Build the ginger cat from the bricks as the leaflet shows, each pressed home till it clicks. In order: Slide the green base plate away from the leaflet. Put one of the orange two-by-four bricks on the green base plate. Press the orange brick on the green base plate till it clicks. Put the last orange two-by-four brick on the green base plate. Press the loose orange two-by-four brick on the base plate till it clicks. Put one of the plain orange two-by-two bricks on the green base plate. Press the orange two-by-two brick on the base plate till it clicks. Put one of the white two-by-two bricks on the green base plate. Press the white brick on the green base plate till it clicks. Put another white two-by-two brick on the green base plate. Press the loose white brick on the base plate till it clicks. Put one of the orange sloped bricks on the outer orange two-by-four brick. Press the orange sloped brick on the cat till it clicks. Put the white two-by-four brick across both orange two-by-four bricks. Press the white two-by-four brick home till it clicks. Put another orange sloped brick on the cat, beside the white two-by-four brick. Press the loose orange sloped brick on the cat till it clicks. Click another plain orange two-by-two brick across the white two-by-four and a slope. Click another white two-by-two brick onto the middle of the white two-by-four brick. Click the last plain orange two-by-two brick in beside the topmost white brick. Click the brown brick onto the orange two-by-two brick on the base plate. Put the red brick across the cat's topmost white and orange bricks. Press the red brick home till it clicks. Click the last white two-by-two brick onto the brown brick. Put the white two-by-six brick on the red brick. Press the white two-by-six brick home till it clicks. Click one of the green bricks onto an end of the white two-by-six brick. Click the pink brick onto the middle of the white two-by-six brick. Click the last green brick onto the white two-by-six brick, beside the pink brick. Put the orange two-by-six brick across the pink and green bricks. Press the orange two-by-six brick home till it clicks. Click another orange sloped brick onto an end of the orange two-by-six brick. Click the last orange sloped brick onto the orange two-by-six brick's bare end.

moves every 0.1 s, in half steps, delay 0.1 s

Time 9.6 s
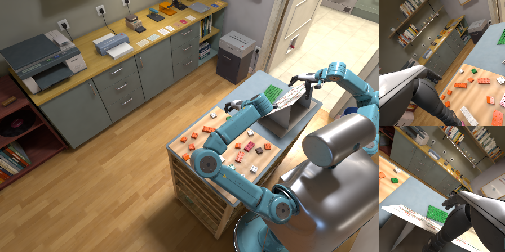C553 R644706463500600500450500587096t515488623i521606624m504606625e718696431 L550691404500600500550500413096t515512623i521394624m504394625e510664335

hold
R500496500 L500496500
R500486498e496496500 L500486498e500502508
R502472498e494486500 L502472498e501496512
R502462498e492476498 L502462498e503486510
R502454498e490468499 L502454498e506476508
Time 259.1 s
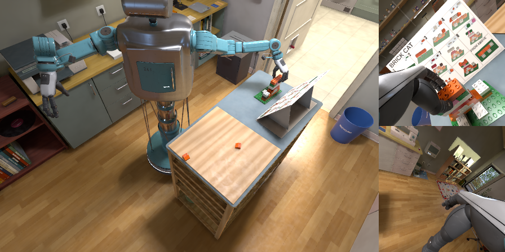C553 R367663402500600500492500400096t515488623i521606624m504606625e332661468 L641738524500600500433500574028t516477624i524435626m506434625e556697548

hold
L500502500t501495499i500503499m500501499
L500500500t500500501i500501500m500500501
L500500500t500501500i500499500m500499500
L500498500t500501500i500498500m500498500
L500492500t500502500i500497500m500497500
L500482500t500503500i500497500m500497500
L502466498t500507500i500489500m500491500
L506458494t500509500i500487500m500489500
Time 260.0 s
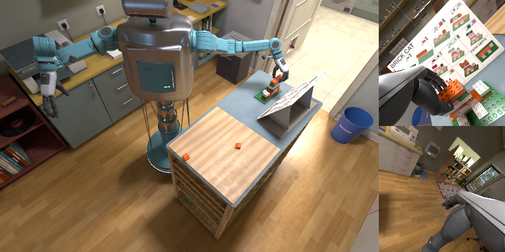C553 R367663402500600500492500400096t515488623i521606624m504606625e332661468 L641737524500600500433500574034t515480625i524432626m507431626e556696548

L519470477t500505500
L532488466i500496499
L528502470
L515510483
L504516496
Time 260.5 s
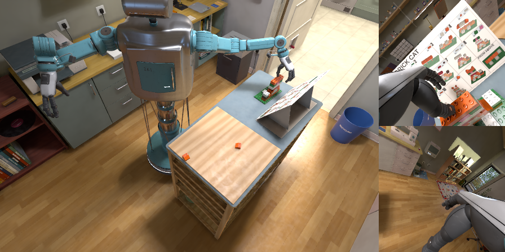C553 R367663402500600500492500400096t515488623i521606624m504606625e332661468 L646731518500600500433500574053t515487625i524420625m507420626e562693546

L500520500
L500522500
L502522498
L502530500
L502538500t500497500
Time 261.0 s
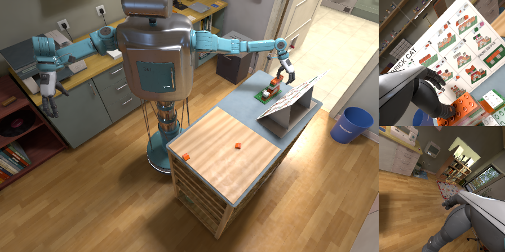C553 R366663402500600500492500400096t515488623i521606624m504606625e332661468 L646734517500600500433500574055t515489625i524420625m507420626e563694544

Lt501495500
Lt501493500
L500534506t502492500
Lt502491500
Lt502490500
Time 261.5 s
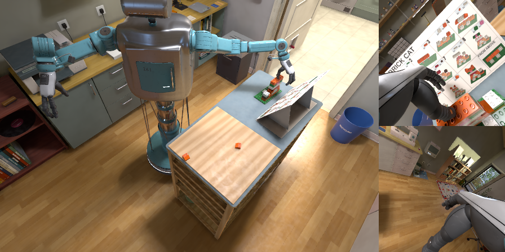C553 R366663402500600500492500400096t515488623i521606624m504606625e332661468 L647735517499600502433498574057t514491624i524420625m507420626e564693544

L498522504t502489500
L498504506
L500488504t502489501
L500476500
L504476506t500500501
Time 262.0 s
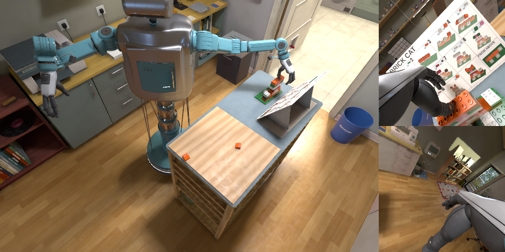C553 R367663402500600500492500400096t515488623i521606624m504606625e332661468 L647733518499600501433499574046t516481624i524420625m507420626e563693545

L515490517t499505500
L519506517t499506500
L513518509t499505500
L504522502
L500522500
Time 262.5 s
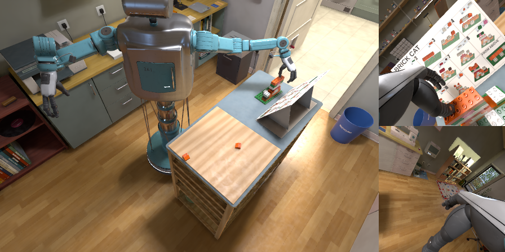C553 R367663402500600500492500400096t515488623i521606624m504606625e332661468 L649733520500600500433500574051t515485625i524420625m507420626e565691544

L500524500
L502534500t500501500
L502538502t501500500
hold
hold
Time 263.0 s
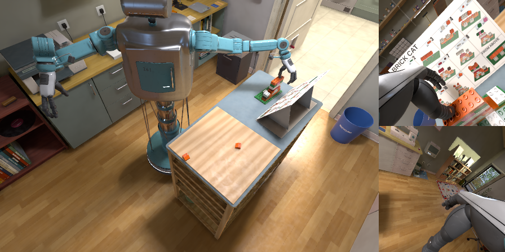C553 R366663402500600500492500400096t515488623i521606624m504606625e332661468 L650735520500600501433499574055t514489624i524420625m507420626e566691542

L498534506t502497500
Lt502496500
L498530506
L496514506t503495501
L496494506
L496480504
